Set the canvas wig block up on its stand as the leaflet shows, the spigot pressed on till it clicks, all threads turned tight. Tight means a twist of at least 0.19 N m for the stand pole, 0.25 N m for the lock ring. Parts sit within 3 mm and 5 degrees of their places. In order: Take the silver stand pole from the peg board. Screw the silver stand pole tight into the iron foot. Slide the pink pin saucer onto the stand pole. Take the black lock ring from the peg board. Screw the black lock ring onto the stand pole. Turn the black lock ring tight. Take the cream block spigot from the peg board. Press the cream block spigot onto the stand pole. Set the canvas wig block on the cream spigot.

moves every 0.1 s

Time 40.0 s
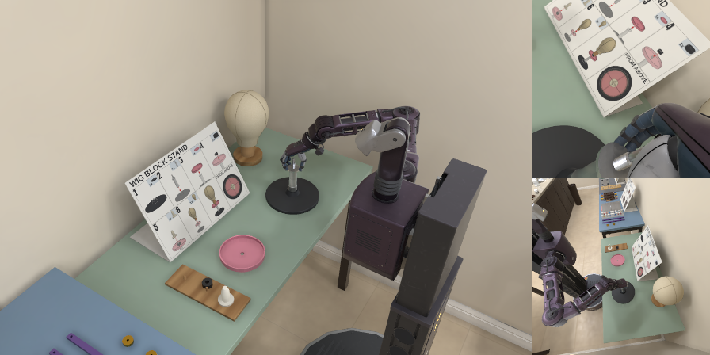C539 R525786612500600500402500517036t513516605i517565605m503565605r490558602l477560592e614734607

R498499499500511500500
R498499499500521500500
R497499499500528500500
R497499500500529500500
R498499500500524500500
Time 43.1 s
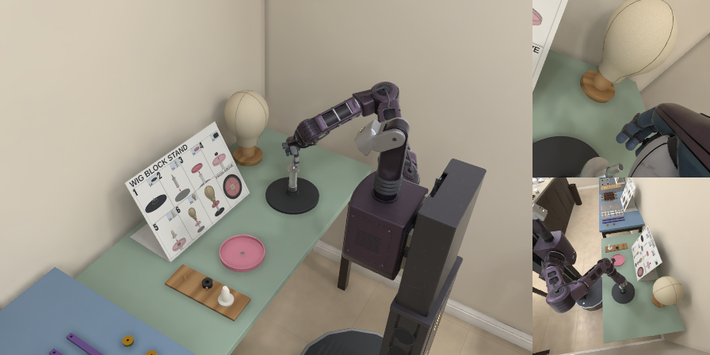C539 R523773610500600499469500595054t513506604i518572605m503573605r489571602l477573592e593711607

R478496470t500502500i500501500m500499500e464470487
R473512463499501500500t500511500i500495500m500498500r500495500l500496500e452478486
R471522459498504500500t500505500m500495500r500496500e442485482
R470525458496506499500t500510500i500490500m500489500r500494500l500491500e441495480
R469527457494509499500t500504500i500490500m500488500l500491500e440500476
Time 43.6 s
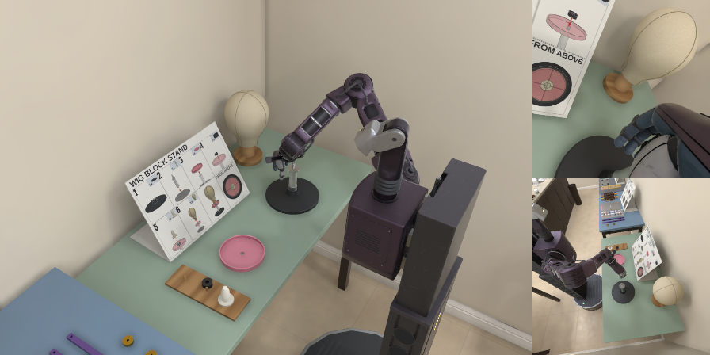C539 R510779592500600497473503596039t513514604i518566606m503566605r489565602l477567592e569701599

R470527457493511499500t500509500i500494500m500489500r500494500l500490500e444505474
R471526458493512500500t500503500i500494500m500495500l500497499e449511474
R471526458493513500500t500503500i500496500m500497500r500496500l500497500
R470527458492514500500t500503499i500496499r500496500l500499500e457521473
R471527459492513499500t501514497i500492498m500496499e461522472
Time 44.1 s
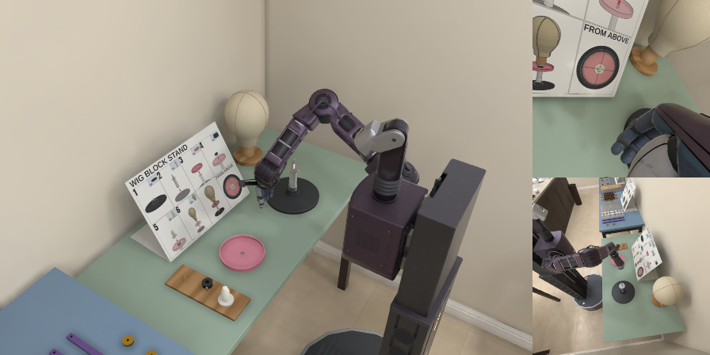C539 R496791573500599486492514599023t513521604i518557606m503556605r489559602l477559592e543708586

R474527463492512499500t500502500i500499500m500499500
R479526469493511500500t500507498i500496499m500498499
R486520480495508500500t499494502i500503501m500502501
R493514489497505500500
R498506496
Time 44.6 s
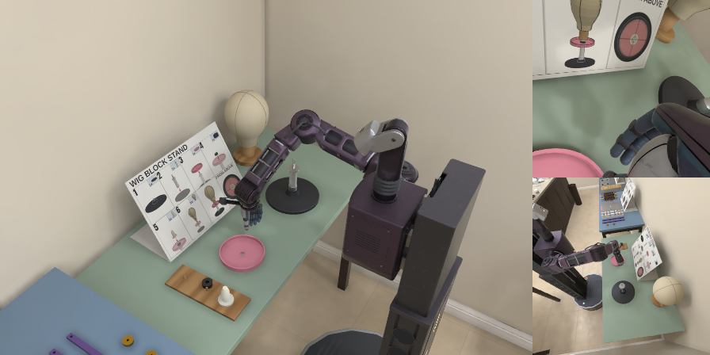C539 R485804558498597474512526596017t513525604i518554605m503555605r489557602l477558592e531719577

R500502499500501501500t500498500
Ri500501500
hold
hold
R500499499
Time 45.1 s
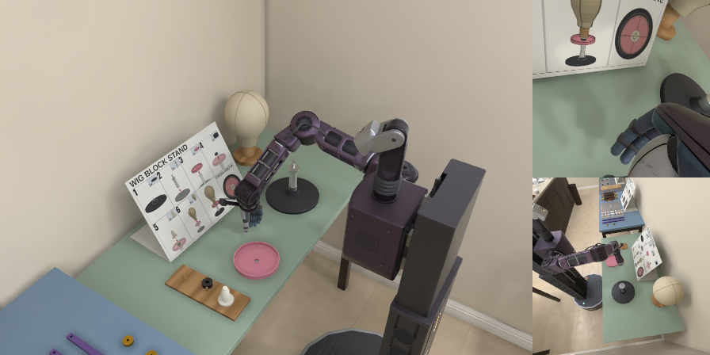C539 R485805558497597474512526596020t513523604i518556605m503556606r489557602l477558592e531720577

hold
hold
R501499498
R505499496500497500500
R510497492500494500500
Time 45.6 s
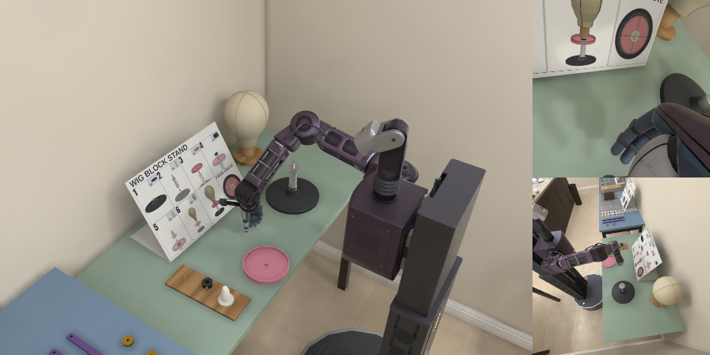C539 R485805557497597474512526596020t513523604i518556605m503556606r489557602l477558592e531719577

R519495485500489500500
R527495479500486500500
R529497476500486500500
R526500478500488500500
R518503485
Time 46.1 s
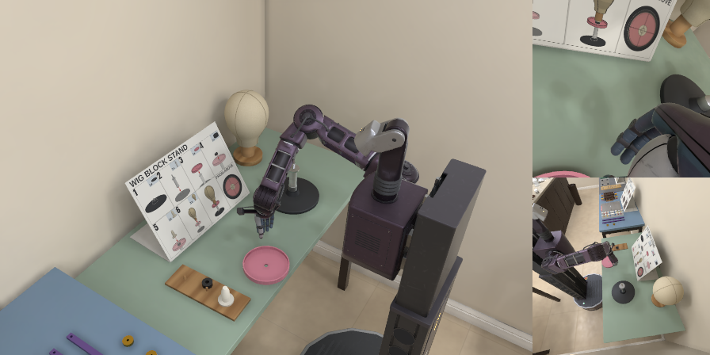C539 R497803548502597474490526596020t513523604i518556605m503556606r489557602l477558592e533715578

R510505492500497499500
R504504496
hold
hold
hold
R501504499
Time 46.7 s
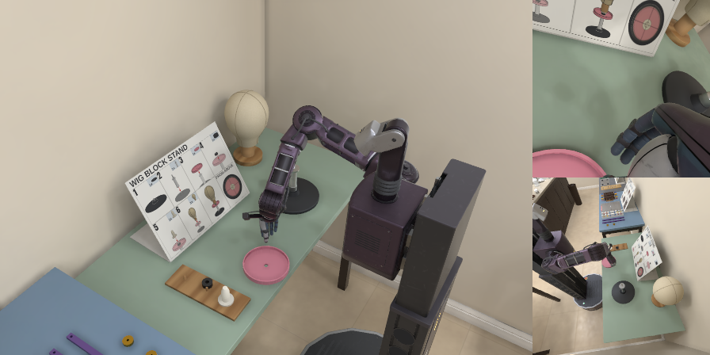C539 R500805546504597474488526596020t513523604i518556605m503556606r489557602l477558592e532715577

R501509499
R502513499e497505498
R502515499500500501500
R501515499
R500516499
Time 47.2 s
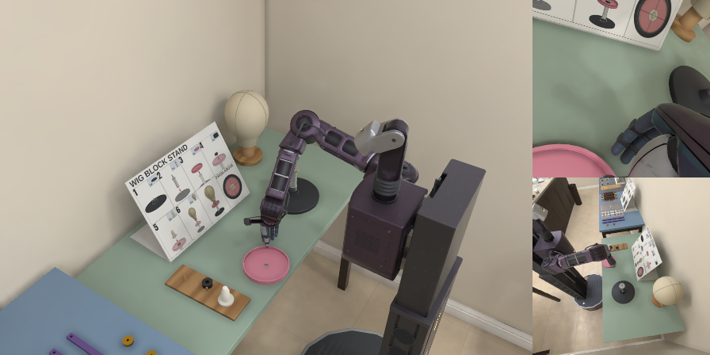C539 R500811546503597474488526596020t513523604i518556605m503556606r489557602l477558592e531719576

R500514499500500500500
R500511499t500504500i500495500m500494500r500496500l500494500e500515504
R500506499e501510504
R500502500t500504500i500495500m500494500r500496500l500494500
Rt500504500i500495500m500494499r500496500l500494500
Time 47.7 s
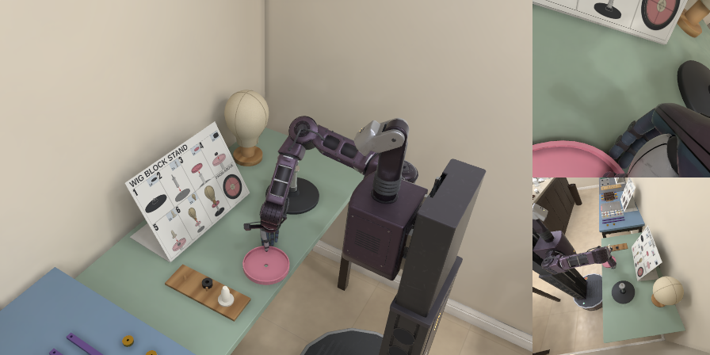C539 R500816546503597474488526596012t513526604i518551605m503550606r489553602l476552592e530724577

Rt500504500i500495500m500494500r500496500l500494500
Ri500495500m500494500r500496500l501494500
Rt500504500i500494500m500495500r500496500l501495500
Rt500504500i500495499r500496500
Rt500501499i500498499m500498499r500492500l500496500
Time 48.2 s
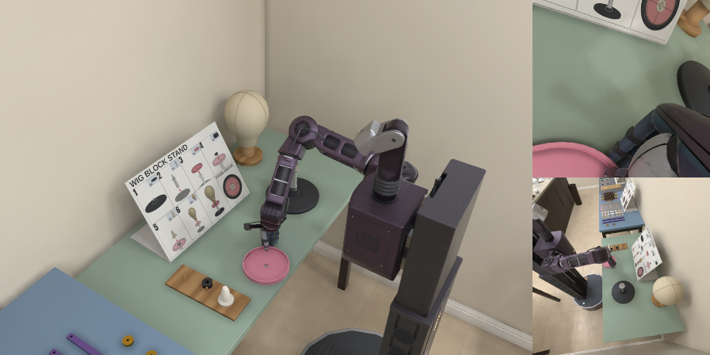C539 R500816546503597474488526596002t513530605i518545606m503544606r489547602l477544592e530724577

Rt501511496i499495497m501496498r500491500l500496499
Rt503522490i499490495m501494496r500493500
Rt504528486i499486494m501492496
R501498499i499486494
R501494499m501491495
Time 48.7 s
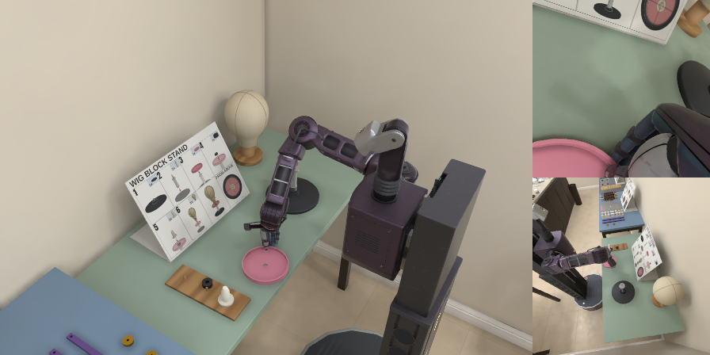C539 R500816546503597474488526596000t513533604i516544605m503543605r489539602l477540591e530724577

R500488501t503525487i500485492
R499481504t502525487i497485493
R497476510i497487494
R495472517
R492471525i500485493
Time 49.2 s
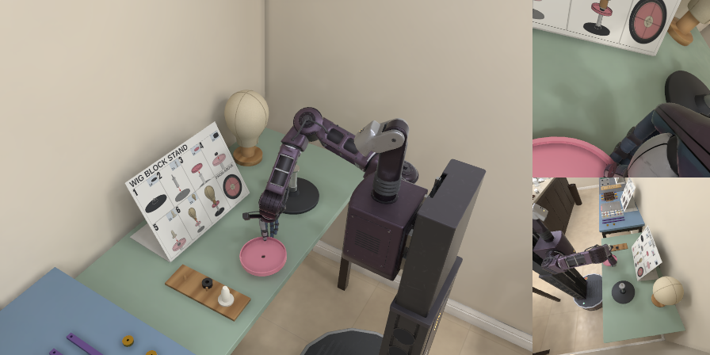C539 R499806550503597474488526596000t514533604i515544605m506543605r489539602l477540591e534717580

R491474532
R489477536500499500500
R489478538
R488478539500498500500
R489479538500496500500
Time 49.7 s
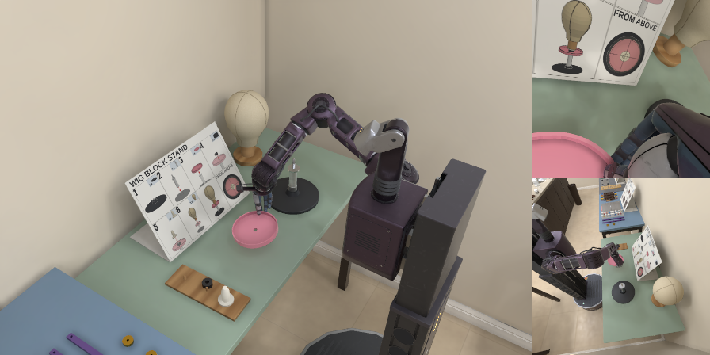C539 R494794568504596474486526596000t514533604i515544605m505542604r489539602l477540591e544711588

R490479538500492500500e517492511
R492479538500489500500t501526487m499493497
R496478539500486501500i502484492
R501478539500484501500
R508478537501483500500
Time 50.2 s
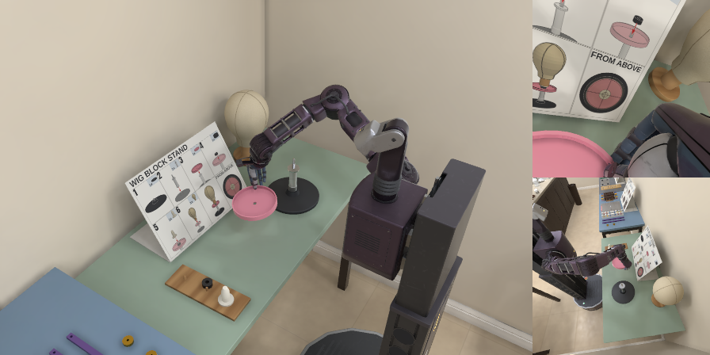C539 R491785587508596475470527592000t514533604i515544605m504542605r489538602l477540591e555708595

R514478535501483500500
R518478534500483500500i500485493
R521478534500483500500e539507518
R522479534500483500500e536507515
R522480534500483500500t500526486i499487493
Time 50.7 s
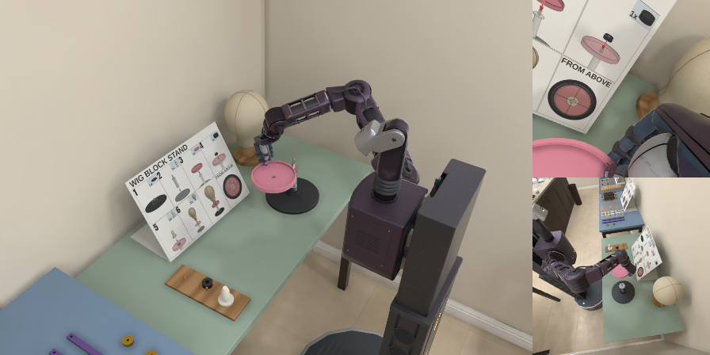C539 R500773607516596479442526577000t514532604i518543605m504542605r489539602l477540591e573709603

R520480533500483500500
R519483531500483500500
R517488526500485500500i502484492
R514493521500487500500
R509497513501490499500
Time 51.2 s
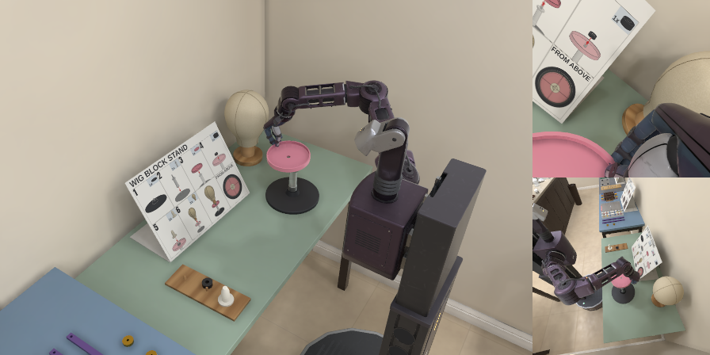C539 R509766621520597483424526560000t513533603i515544605m504542605r489539602l477540591e585711607

R504501507501494499500
R502502502500497500500t501525487i500485493
hold
hold
Ri499486494m500491495
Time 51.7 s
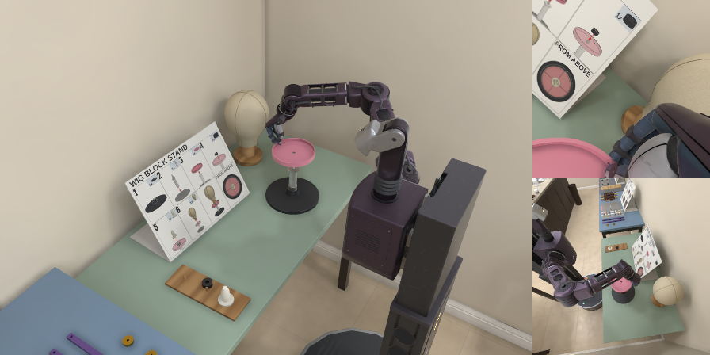C539 R511767625521597485420526554000t513533604i518544605m504543606r489539602l477540591e586713607

hold
hold
R501502499m499490494
R501506499501500500500
R501509499m498489494
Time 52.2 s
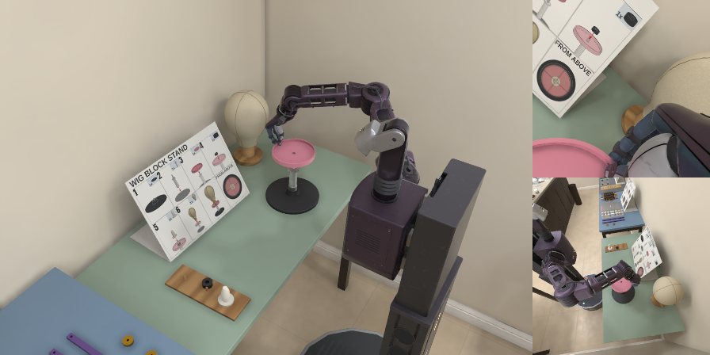C539 R511768625521597485420526554000t514533604i517543605m507543605r489539602l477540591e587713607

R501511499501499501500i499487494m497488493
R501512499
R501511499m501493497
R501510499
R500508499
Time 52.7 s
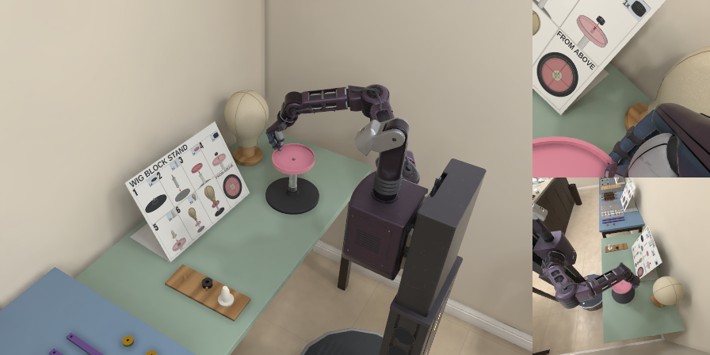C539 R511774625520597486419524553000t513533604i517544605m504543606r489539602l477540591e587716608

Rm500491495
hold
hold
hold
hold
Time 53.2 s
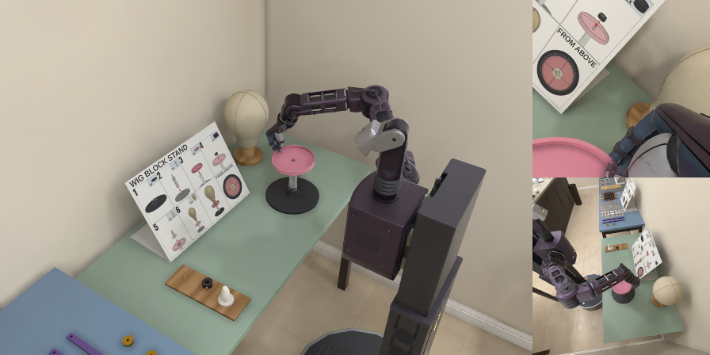C539 R511775625520597486419524554000t513533604i517544605m504543605r489539602l477540591e587716608

R502502499498500502500
R502505500496501504500
R502507500496501503500
R501508500498500502500
R501509499
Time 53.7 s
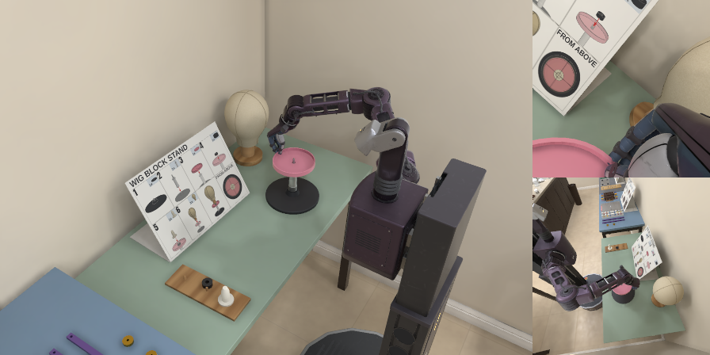C539 R511778625516597482418523553000t513533604i517544605m504543605r489538602l477540591e589718609

R500510499
R501509499
R500506499
hold
R500500498
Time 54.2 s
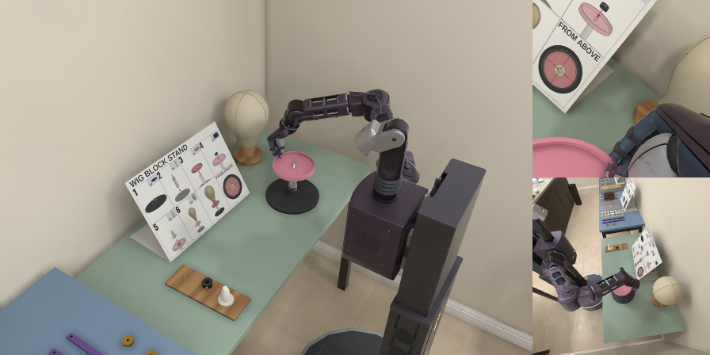C539 R511782625516597482418523553000t513533604i517544605m504543605r489539602l477540591e589720609

hold
hold
hold
Rt500513495i500493497m500496498
R500499499t501500500i500499500m500499500
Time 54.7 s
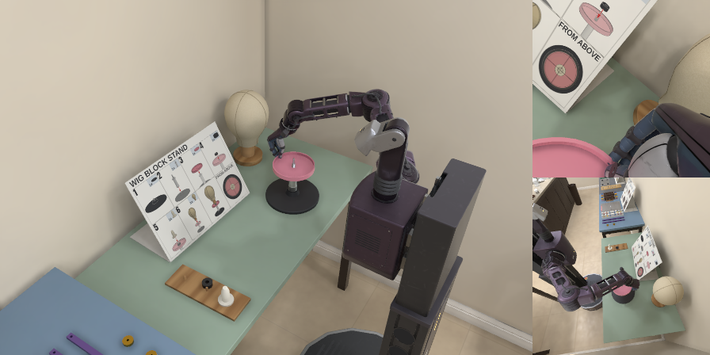C539 R511782625516597482418523553000t513533604i517544605m504543605r489538602l477540591e589720609

Rt500498500i500502500m500502500r500502500l500502500
Rt500496500i500504500m500504500r500505500l499504500
R500494499t499493500i500510500m500510499r500512501l499511500
R500488498t499492500i500509500m500510500r499514500l499513501e501494499
R498480494501498500500t499496500i500506500m500507500r500511500e501489498
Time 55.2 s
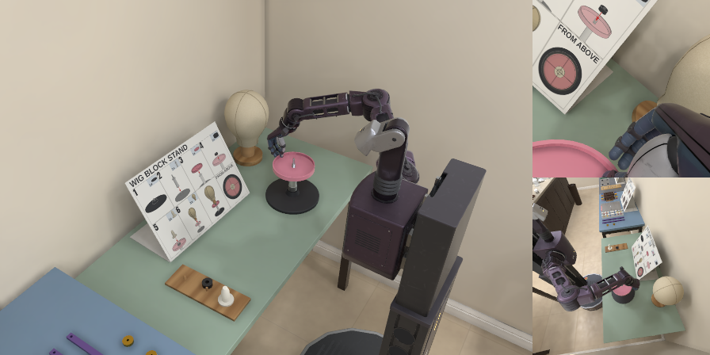C539 R511780625516597482418523553014t513525604i517552605m504551605r489548602l476549591e589719609

R496476488501496501500l501506500
R490480477501493502500t500502500
R485488466500491502500t500501500m500501500l501502500
R480498456501490502500r500501500
R478507452501490502500t500498500i500502500m500502500r500503500l500503500
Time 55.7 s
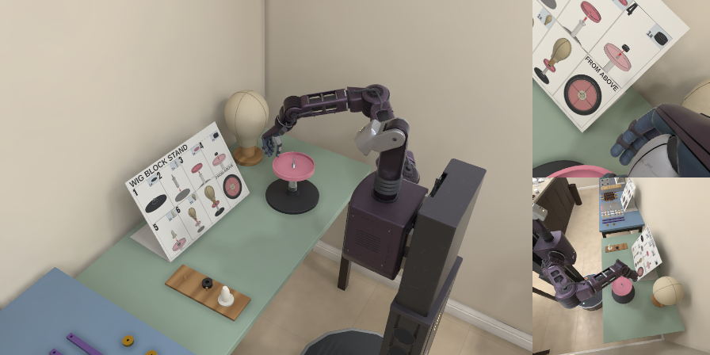C539 R507773615515598485413521544017t512525604i517554605m504554605r489554602l477556592e586715608

R477511448501489503500m500502500e478497496
R477512448500489503500t500495500i500504500m500504500r500504500l500505500e476497495
R477512448501489503500e470498493
R477512449501489503500t500494500i500506500m500506500r500505500l500506500e469500492
R477512449501489503500m500504500e469501491
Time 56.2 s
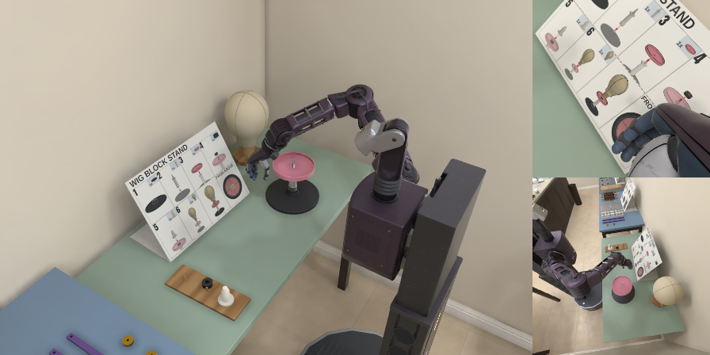C539 R495779590513599490405516527025t512520604i517558605m503558605r489559602l477561592e573714605

R477512447500488503500t500495500i500506500m500505500r500506500l500505500e465503488
R477511448500489503500t500496500m500504500
R477511449501489503500t500495500i500505500m500505500r500505500l500505500
R477512449501489503500
R477512448501489503500t500496500i500504500m500504500r500504500l500504500
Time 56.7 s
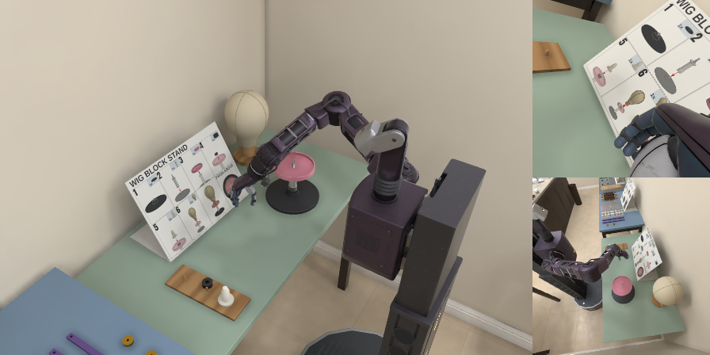C539 R482786562510599494401511506040t512513604i517566605m503566605r489566602l477569592e554716597

R477511449501489503500
R478512449501489503500
R477512448501489503500e465508470
R477512448501489503500
R477512448501489503500
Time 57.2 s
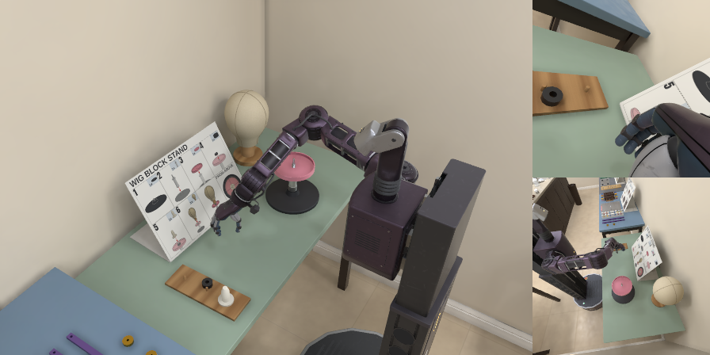C539 R471791539507600497401507489045t512511604i517569605m503569605r489569602l477571592e536721583

R477512449501489504500
R478512450501489504500
R479513451501489503500e477521464
R481514457501490503500e482530471
R485515466500492503500e489536478
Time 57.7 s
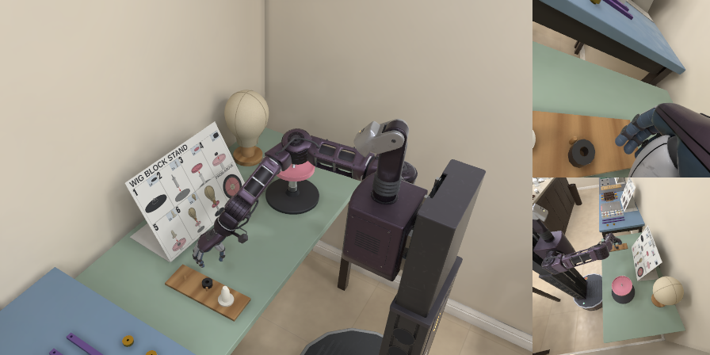C539 R458799512503600500405502468045t512511604i517569605m503569605r489569602l477571592e523731566

R491513480500494502500e495528487
R495510490500496502500e498519493
R498505496e500509498
Re500504500
R501500500
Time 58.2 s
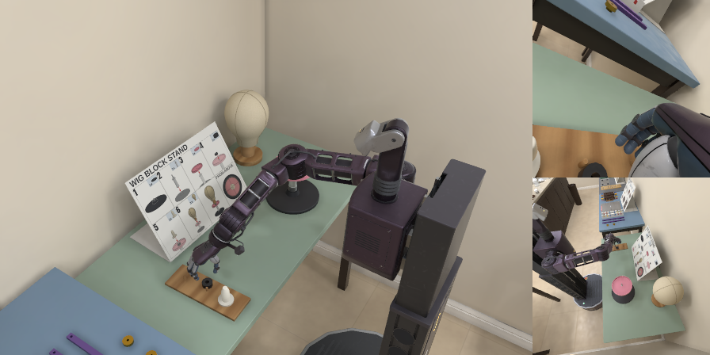C539 R455803506500600500407500462045t512511604i517569605m503569605r489569602l477571592e522740562

hold
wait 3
R501500500
hold
hold
hold
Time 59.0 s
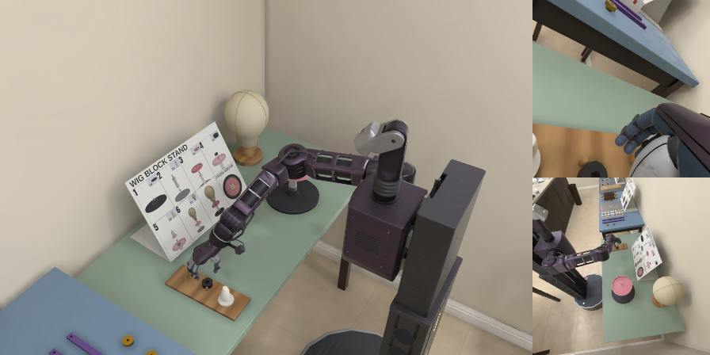C539 R455803506500600500407500462045t512511604i517569605m503569605r489569602l477571592e522740562

R501504499
R501508499e501513499
R501513499501499500500e502519499
R500515500e503523498
R500517500e504525498
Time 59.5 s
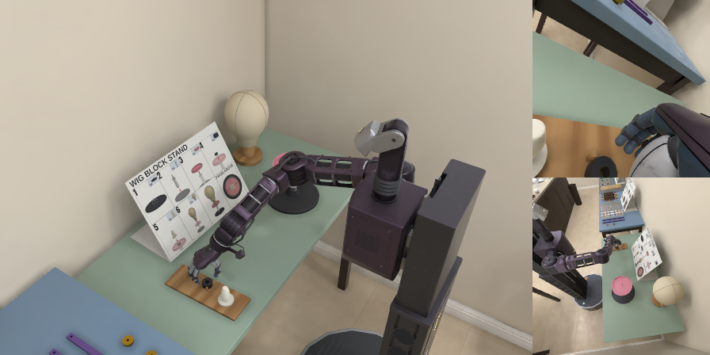C539 R455808506500600501408500462045t512511604i517569605m503569605r489569602l477571592e523747562

R501516500t501506500i500495500m500495500r500495500l500496500e504523498
R501515500e504520498
R501511499500500500500i500495500m500495500r500495500l500496500e504516498
Rt500504500i500495500m500495500r500495500l500496500e503510499
R500502499t500503500i500495500m500495500r500495500l500496500
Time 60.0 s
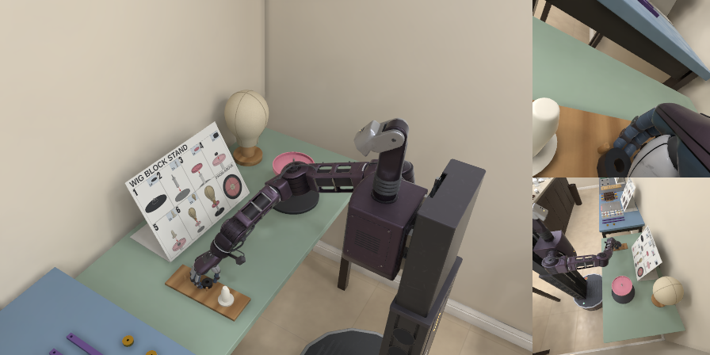C539 R456814506500600501408501462034t513517604i517563605m503563605r489563602l477566592e525756561

Rt500503500i500495500m500495500r500495500l500496500e502506499
Rt500503500i500495500m500495500r500495500l500495500
Rt500498500i500494500m500499500r500495500l500495500
Rt500504499i500497499m500499499r500495500l500493500
Rt501514497i500494498m500497499
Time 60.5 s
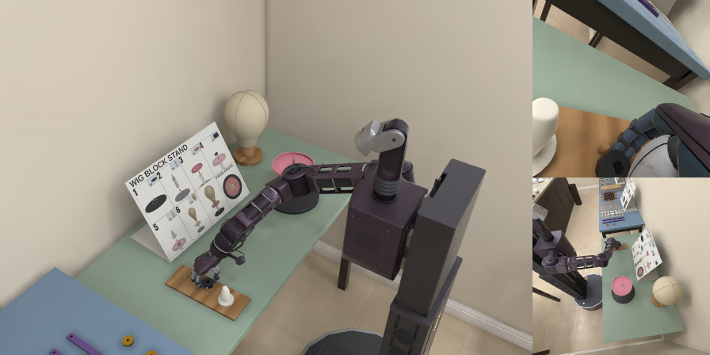C539 R455814506500600501408501462029t513517604i517557605m503559605r489555602l476557592e525757560

Rt502522494i500493497m500495498
Rt501516497i500494499m500496499
R501496500i500491498m500495499r500499500l500499500
R501491500m500494498
R501482502i499489497e500494506
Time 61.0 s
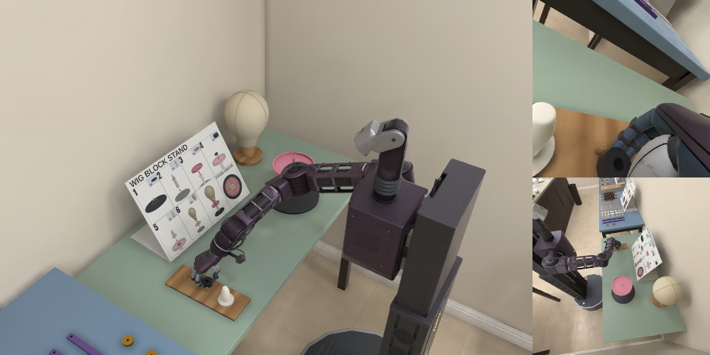C539 R456812506500600501408501462026t513520604i518559605m503559605r489553602l476555592e525756561

R502474506
R506470516
R510469528
R513473539t501516496
R515479546t501518495i500489498
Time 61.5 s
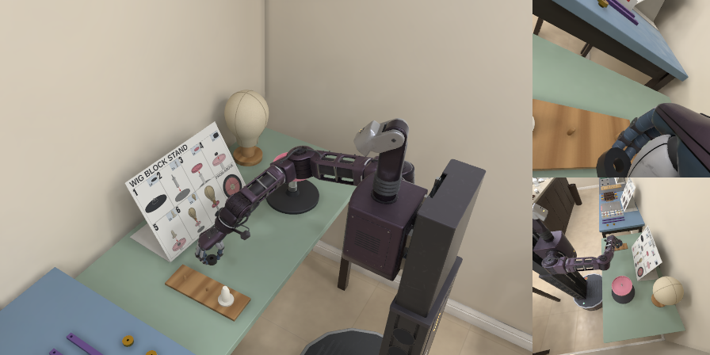C539 R460798519500600501408500462026t513520604i517559605m503558605r489553602l476555592e529749573

R517484551t501520494i500488497m501494498
R517486552t502521494i500487497
R517485552500501499500t502521493i499485496m501492498r500498500l501498500
R517485552500502499500
R517485552500504500500
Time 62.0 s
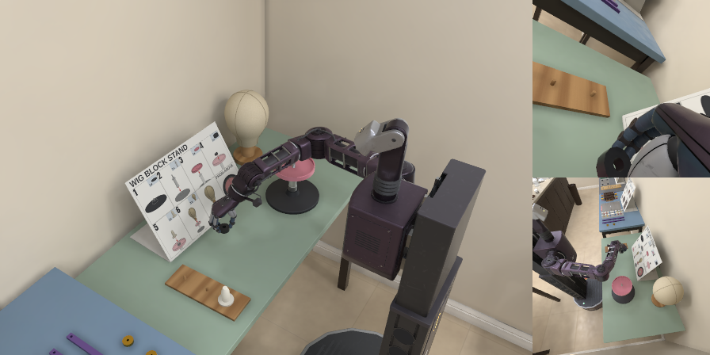C539 R468791546500600500407500464025t513521604i517559606m503558605r489551602l477553592e543744591

R517485552500505500500
R519485550500507499500
R522484549500510499500
R527485546500511500500
R532485542501511500500
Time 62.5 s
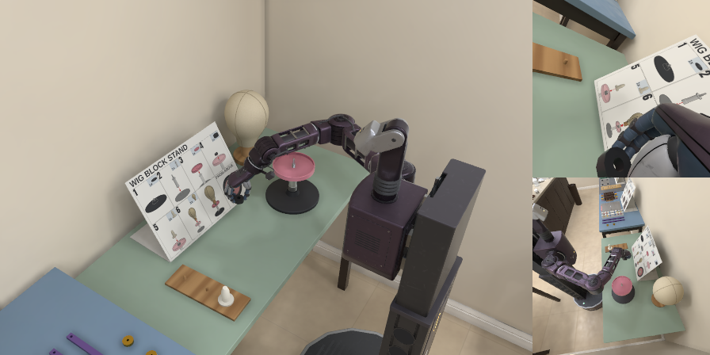C539 R480783571500600500402500478025t513521604i517559606m503558605r489551602l477553592e561739603

R537485538501511500500
R539485536500511499500
R540485535500510499500
R541485535500510499500
R542485535500511499500
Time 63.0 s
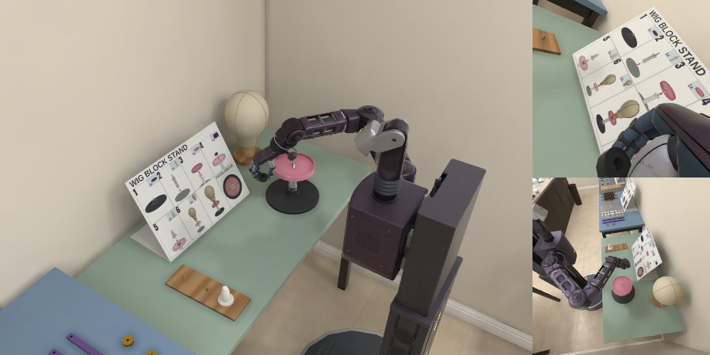C539 R500776590500600500400500497025t513521604i517559606m503558605r489551602l477553592e585735610

R542485535500511500500
R540485535500511500500
R541486535500511499500
R537490532500510499500
R531495526500509499500
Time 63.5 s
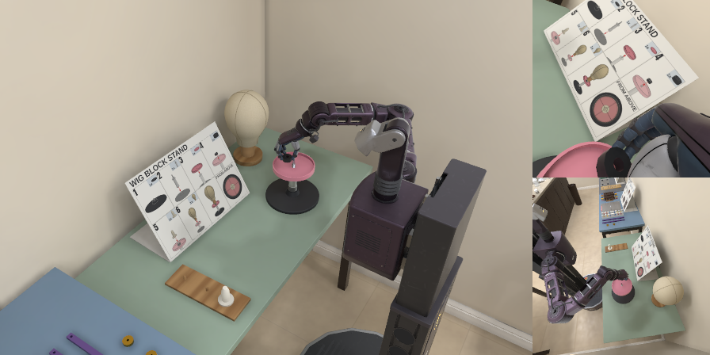C539 R519770606500600500401500514025t513521604i517559606m503558605r489551602l477553592e608733609

R522500519500507500500
R512503511500505500500
R505504504
R501502500501501499500
hold
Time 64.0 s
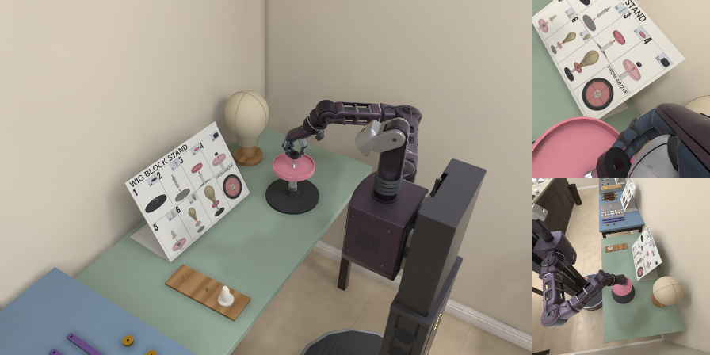C539 R525771612501600500402501522025t513521604i517559606m503558605r489551602l477553592e614733607

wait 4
R499500499
hold
hold
R499499499
hold
hold
R500500499
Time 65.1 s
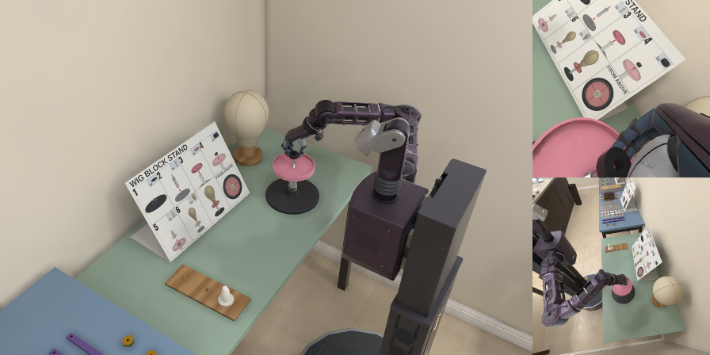C539 R525771612501600500402501522025t513521604i517559606m503558605r489551602l477553592e614733608

R500502498500500501500
R500504498
R500505499
R500505499
R500505499
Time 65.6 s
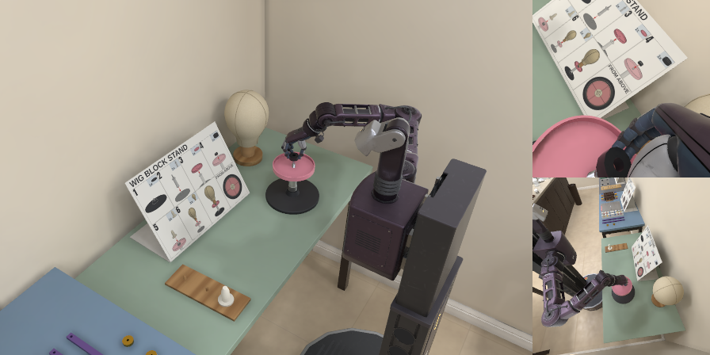C539 R525773612500600500402500522025t513521604i517559606m503558605r489551602l477553592e614734607

R500506499
R500506499
R500505499
R499505499
R499506499
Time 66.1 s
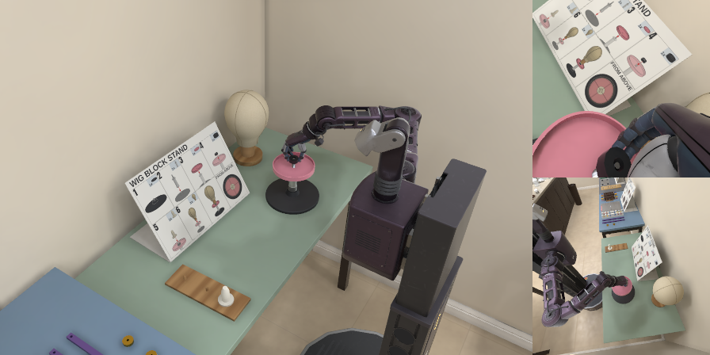C539 R525776612500600500402500522025t513521604i517559606m503558605r489551602l477553592e614735607

R500506499
R500506499
R500505499
R500505499
R500505499t502520494m501491497
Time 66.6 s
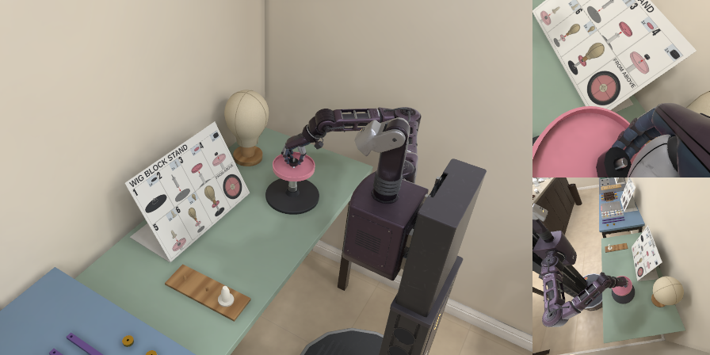C539 R525779612500600500402500522025t513521604i517559606m503558605r489551602l477553592e614735607

R500505499
R500504499
hold
R500501498
hold
hold
R500500499
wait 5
Rt501513497i500491498m500495498
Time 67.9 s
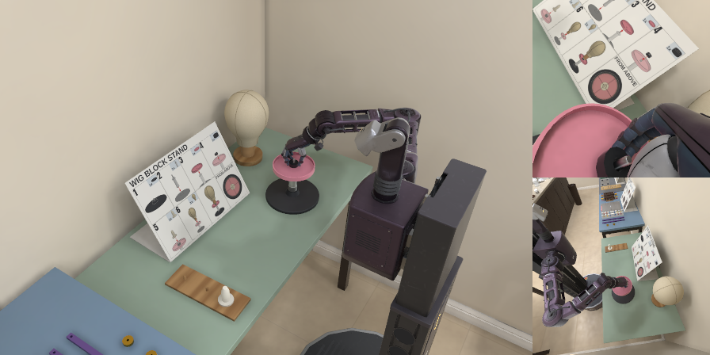C539 R525780612500600500402500522025t513520604i517558606m504558605r489551602l477553592e615736607

R499500498501500501500t500502500i500498500m500499500
R497499499501500504500t500498500i500502500m500502500r500502500l500502500
R495498500502500508500t500497500i500504500m500504500r500504500l500504500
R490497502502500511500t500493500i500508500m500508500r500512500l500512500
R486496502502500510500t500484500i500516500m500517500r500523500l499520500
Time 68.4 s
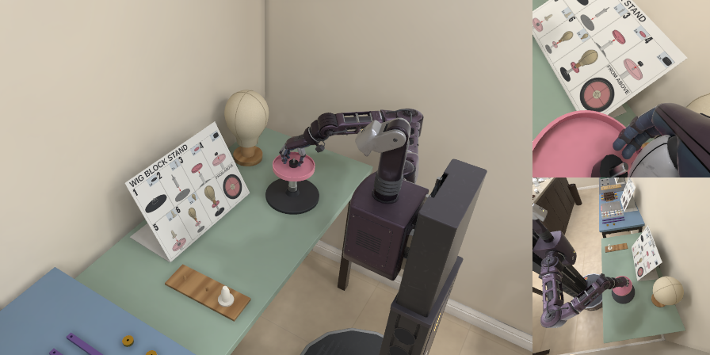C539 R522779613489599503403488522043t513508605i518564606m503564605r489558602l477560592e616736607

R483497495501500507500t500487499m500514500l499518500
R481499488501500503500t500492499l501511499
R479500491l501505499
R477500499t502503500r500502500l501503499
R482500511t500505501
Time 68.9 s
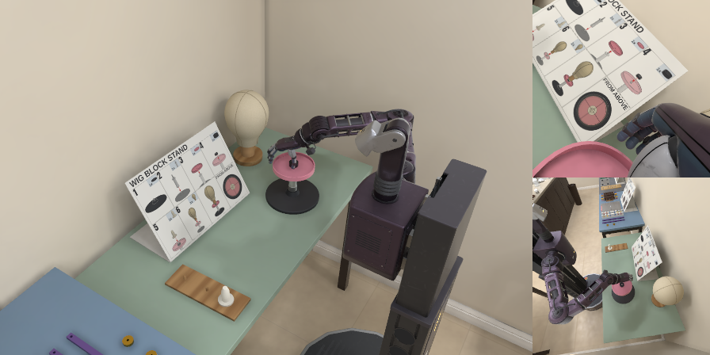C539 R512779611485599503404484522067t516496604i518576606m503576605r489576602l477577591e609738608

R491500520t498506501
R503500523t494507501
R512500522t491506500
R520501512t489500499
R523501501t490494499
